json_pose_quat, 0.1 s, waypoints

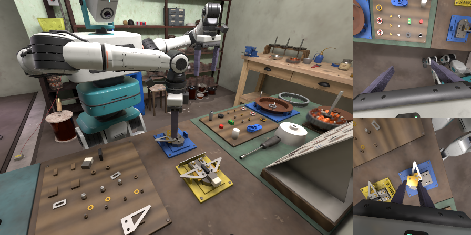R 457 62 75, -1 0 -100, -72 70 0, 37. L 315 401 219, 0 0 -100, 0 -100 0, 128. Base. Camera 832 -282 444, -62 59 -52, 68 74 2
{"right": {"position": [0.457, 0.062, 0.075], "rotation": [0.003, 0.389, -0.921, 0.000], "gripper": 0.037}, "left": {"position": [0.315, 0.401, 0.219], "rotation": [0.001, -1.000, 0.000, 0.000], "gripper": 0.128}, "base": [0.000, 0.000, 0.000]}

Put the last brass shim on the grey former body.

{"right": {"position": [0.452, 0.108, 0.060], "rotation": [-0.002, 0.583, -0.812, -0.001], "gripper": 0.000}, "left": {"position": [0.316, 0.401, 0.218], "rotation": [0.000, -1.000, 0.000, 0.000]}, "base": [-0.001, 0.000, 0.000]}
